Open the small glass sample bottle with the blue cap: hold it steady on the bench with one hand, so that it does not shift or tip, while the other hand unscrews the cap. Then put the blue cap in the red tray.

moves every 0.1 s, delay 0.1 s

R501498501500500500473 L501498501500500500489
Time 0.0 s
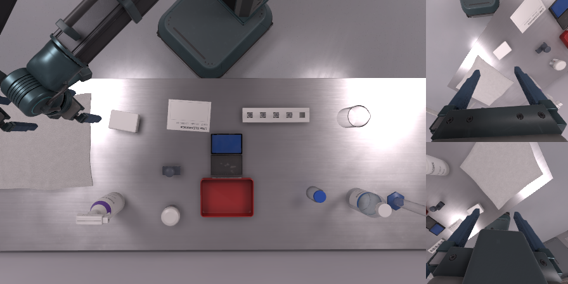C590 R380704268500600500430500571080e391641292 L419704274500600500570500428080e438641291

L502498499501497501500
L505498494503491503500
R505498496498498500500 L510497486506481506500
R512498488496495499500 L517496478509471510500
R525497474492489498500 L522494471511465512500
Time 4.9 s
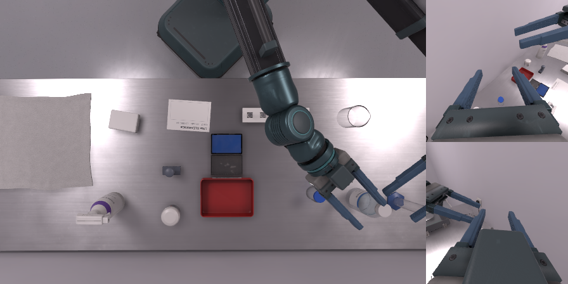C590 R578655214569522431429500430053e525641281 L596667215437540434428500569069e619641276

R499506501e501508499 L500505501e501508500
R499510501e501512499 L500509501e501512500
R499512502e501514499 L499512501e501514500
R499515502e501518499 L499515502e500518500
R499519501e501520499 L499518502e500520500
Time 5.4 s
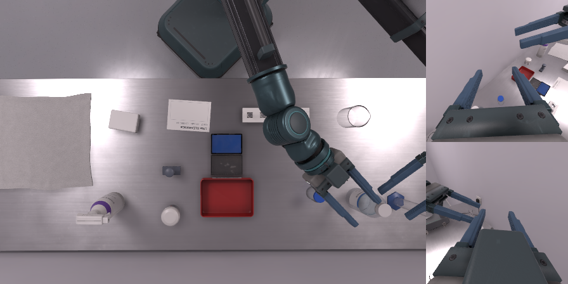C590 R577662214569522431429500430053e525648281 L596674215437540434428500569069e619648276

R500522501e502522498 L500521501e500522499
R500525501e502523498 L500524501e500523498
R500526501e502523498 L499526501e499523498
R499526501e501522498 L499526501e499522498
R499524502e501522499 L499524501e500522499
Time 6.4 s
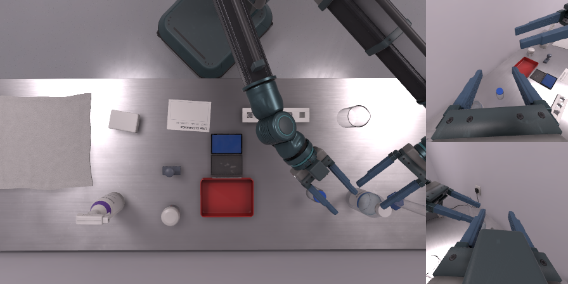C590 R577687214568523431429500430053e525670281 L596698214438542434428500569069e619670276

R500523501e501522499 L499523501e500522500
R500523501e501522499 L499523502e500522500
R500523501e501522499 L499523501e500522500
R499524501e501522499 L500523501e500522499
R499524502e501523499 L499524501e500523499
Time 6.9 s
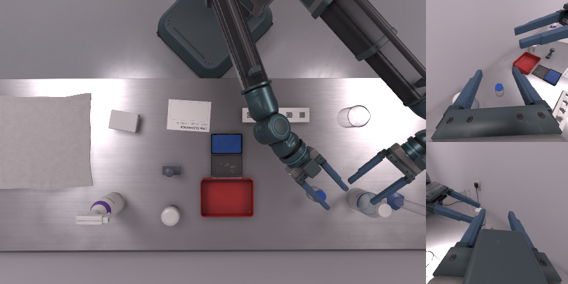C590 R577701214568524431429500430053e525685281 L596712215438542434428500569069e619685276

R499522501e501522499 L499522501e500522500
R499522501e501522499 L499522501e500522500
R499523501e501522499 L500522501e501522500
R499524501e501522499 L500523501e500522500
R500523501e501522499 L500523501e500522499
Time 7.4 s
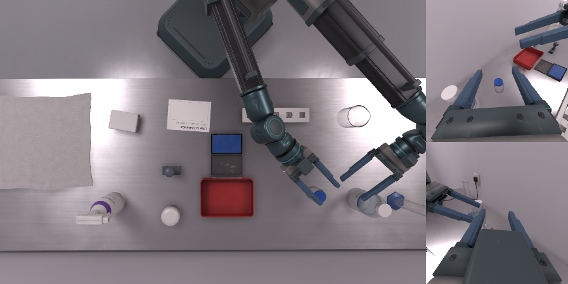C590 R577713214568524431429500430053e525698281 L596725215438542434428500569069e619698276

R500523501e501522499 L499523501e500522500
R500522501e501522499 L499522501e500522500
R499522501e501522499 L499522501e500522500
R499523501e501522499 L500523501e500522500
R499523501e501522499 L500522501e500522500
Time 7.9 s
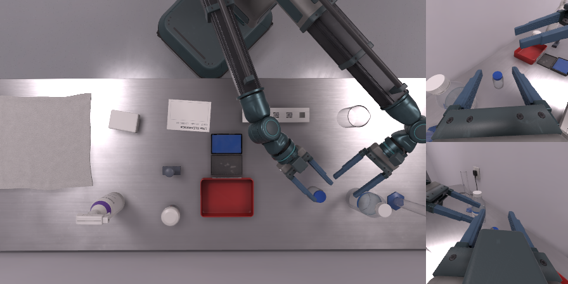C590 R577724214568523431429500430053e525708281 L596736215438542434428500569069e619708276

R499523501e501522499 L500522501e500522500
R499524501e501522499 L499523501e500522500
R500523501e501522499 L499522501e500522500
R500522501e501522499 L499522501e500522500
R500522501e501522499 L500522501e500522500
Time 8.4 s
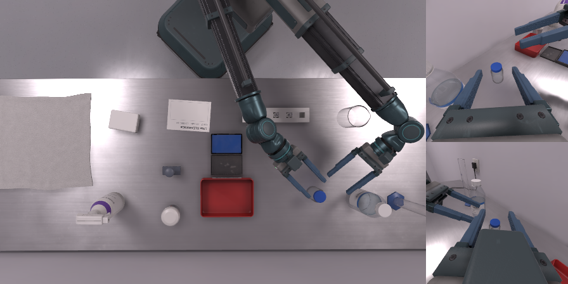C590 R577737214568523431429500430053e525720281 L596748215437542434428500569069e619720276

R499523501e501522499 L500523501e500522500
R499523501e501523499 L499522501e500523500
R499520501e500522499 L499520501e500522500
R499516501e500522500 L499516501e501522501
R500512501e500517499 L500512501e501517501
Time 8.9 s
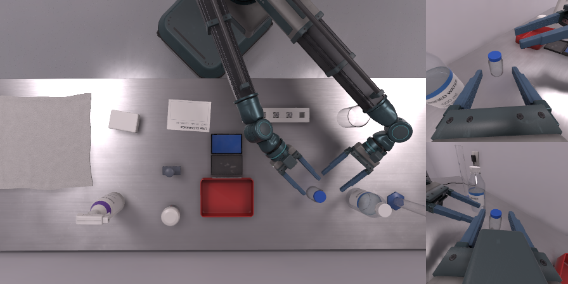C590 R577748214569522431429500430053e525733281 L596760215437541434428500569069e619733276

R500508501e501511499 L500508501e501511500
R500504501e501506499 L500503501e500506500
R499501501 L500500501
hold
L499498501
L499498501
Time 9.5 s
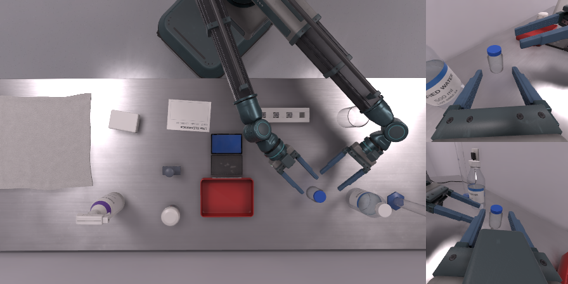C590 R577752214569522431429500430053e525738281 L596764215437541434428500569069e619738276

hold
R500498501500500500497
R501500500500501501500 L496503497502499499500
R503502499501503501500 L491509491504499497500
R506505496502507502500 L486514484506500494500
R509507493503511503500 L484518480508500493500
R513508491504513503500 L482517479508500493500
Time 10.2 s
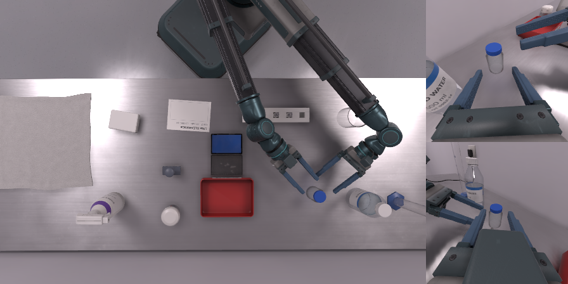C590 R579755212563525426424500435050e531739282 L592769210440549436427500569069e613739269

R514509488505513503500 L481513479506500494460
R515508484504512503500 L484508483504500495460
R515506480503511503500 L488503488502500498460
R513503483502507502500 L493499494501500499500
R508501488502504501469
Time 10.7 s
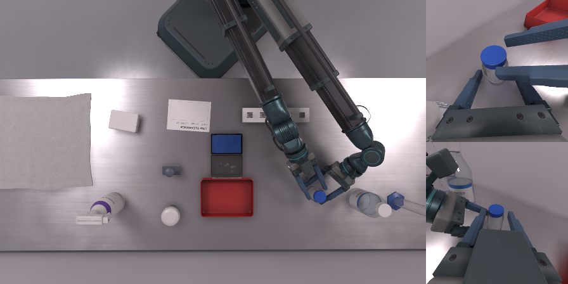C590 R587759205547532418413500451050e546739279 L584775201444558441427500569069e606739260

R503499494 L499497501500500500463
hold
hold
R499497501500500500500
hold
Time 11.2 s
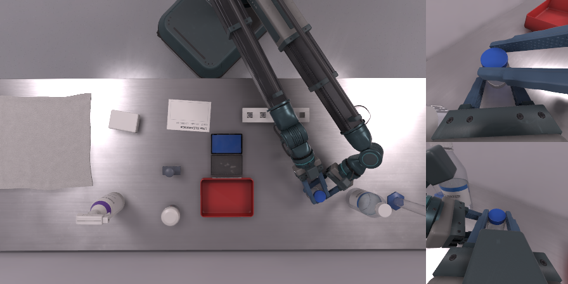C590 R589760201544534416411500454038e550739276 L583776200444558441427500569045e605739259

hold
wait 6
R500497501500497500500 L500498501
R500497501500493500500 L500498501501500499500
R500497501500488500500
R500497502500483500500
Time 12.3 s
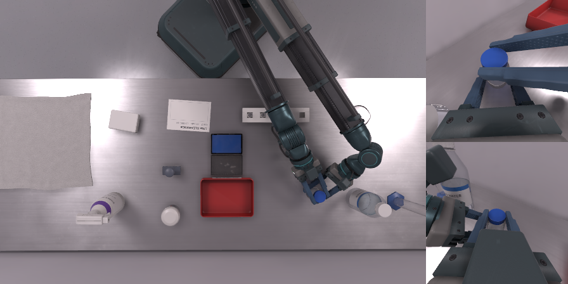C590 R589760201550534420415500447038e546738274 L583776200446559440426499567045e604738260

R501497502499479500500
R501497502499477500500
R501496502499477499500
R500496502499480499500
R499496502499485499511
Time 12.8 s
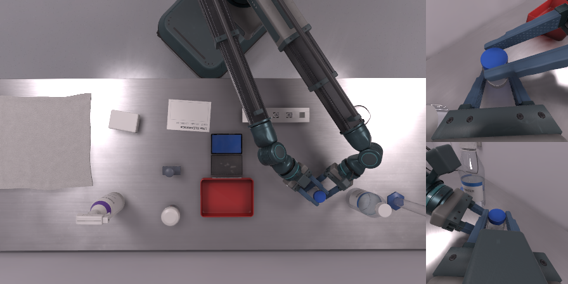C590 R590760202573534442438500422038e535738264 L583776200445559441426499568045e604738259

hold
R499496500499503499500
R498496500499514500500
R498497500499521500500 L500499502
R499498501500523500500
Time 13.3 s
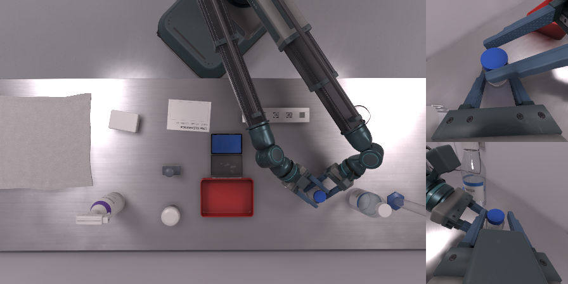C590 R589760201571534439435500424049e534738262 L584776200445559441427500569045e605738259

R499498500500523500500
R499498500500521500500
R499498500500517500470
R499497500499511500500
hold
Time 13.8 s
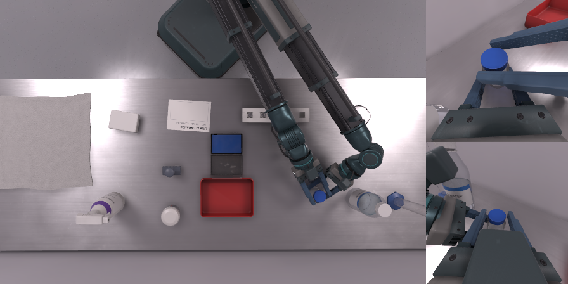C590 R589760201545533417412499452048e549738276 L584776200445559441427500568045e605738259

R499499501500496500500
R500499501501488500500
R500499501500483500500
R501499501500479500500
R501499502500476500500
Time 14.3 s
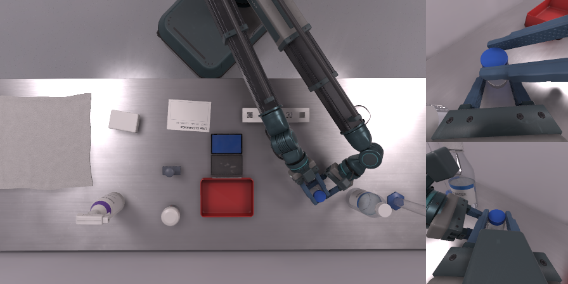C590 R590760202562534429424499434038e540738269 L583776200445559441427500568045e605738259

R500498501500476499500
R500498501500480499511
R499498500500489499500
R499498500500499499500
R498498499500510500500
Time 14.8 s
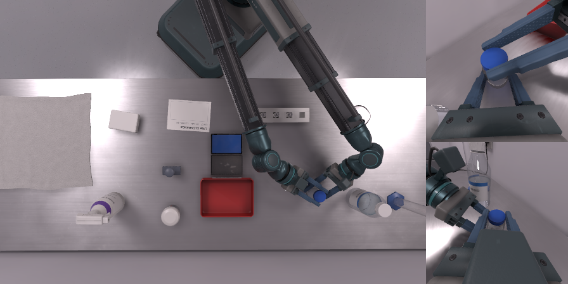C590 R590760202578534448445500417038e532738259 L583776200445559442427500568045e605738259

R498499499500519500500
R499499500500523500500
R499498500500524500500
R498498500500522500500
R498498500500519500500
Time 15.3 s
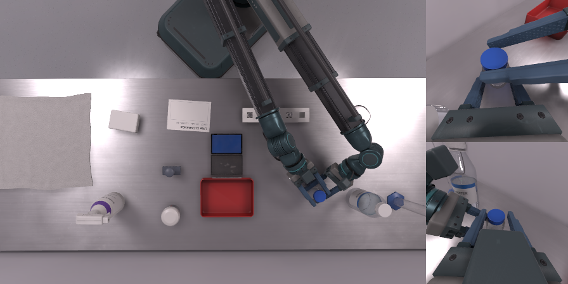C590 R589760201556534424420499440049e542738270 L583776200445559441427500569045e605738259

R498497500500514499470
hold
R500498501500499500500
R500499501500491501500
R500499501500485500500
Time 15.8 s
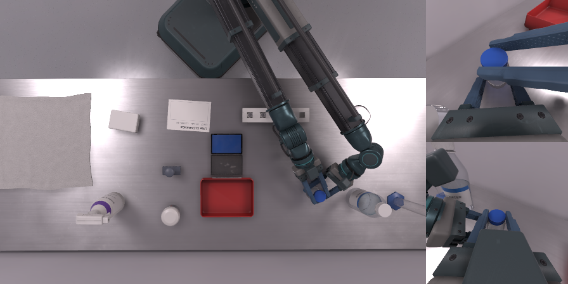C590 R589759201548533419414500449038e547738275 L583776200445559441427500568045e605738259

R500499501500480500500
R500499501500476500500
R500498501499476500500
R500498501499479500511
R499498501499486500500
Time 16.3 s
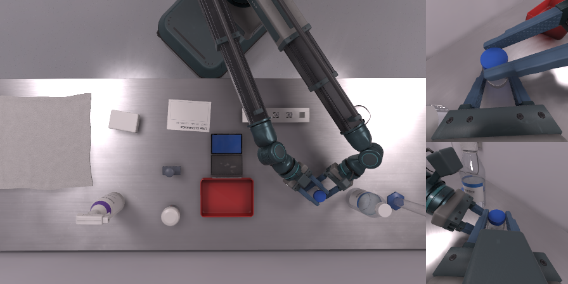C590 R590760202574534441438500422038e535738264 L583776200445559441427500568045e605738259

hold
R498498499500505500500
R499498499500515500500 L500498501
R500499500500522500500
R498499500500524500500
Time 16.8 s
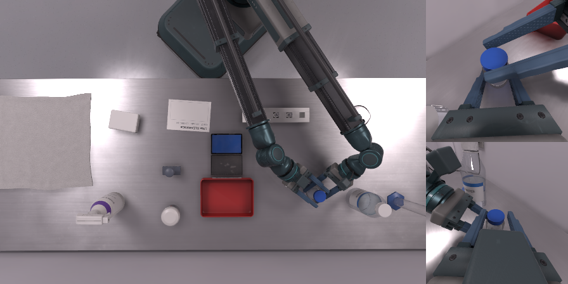C590 R590760201571534438434500425049e534738262 L583776200445559441427500569045e605738259

R498498500500523500500
R498498500499520500500
R499497500499516500470
R499497500499510500500
R499498500500503500500
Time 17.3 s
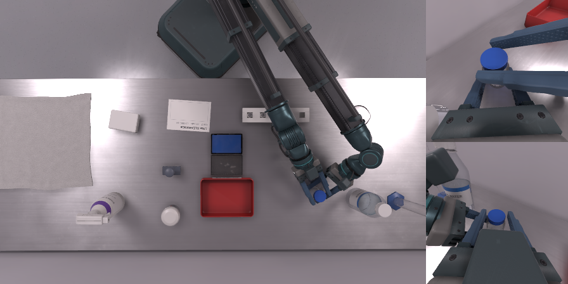C590 R589759201545533417412500452049e548738275 L584776200445559441427500569045e605738259

R499499501500494500500
R499499501500487500500
R500499501500482500500
R500499501500478500500 L500498500
R500499501500476500500
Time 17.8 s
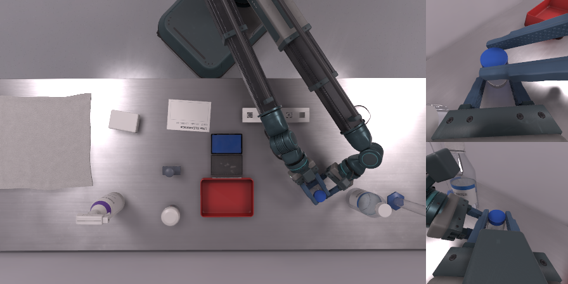C590 R590759202563533430426500433038e540738269 L583776201445560442427500568045e605738259

R500498501500477500500
R499498501500482499511
R498498500500491499500
R498498499500501500500
R498499499500512500500
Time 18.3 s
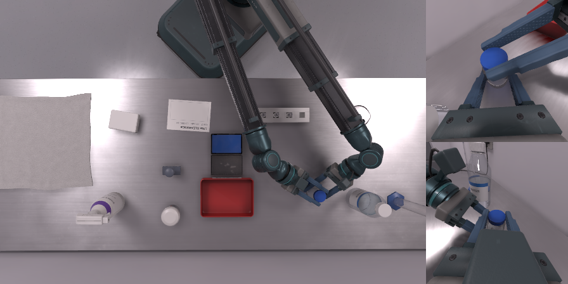C590 R590759202579534448445500416038e532738258 L583776200445560442427500568045e605738259

R497499498500520500500
R498498500500523500500
R498498500500523500500
R498498500500521500500
R499498500500518500470
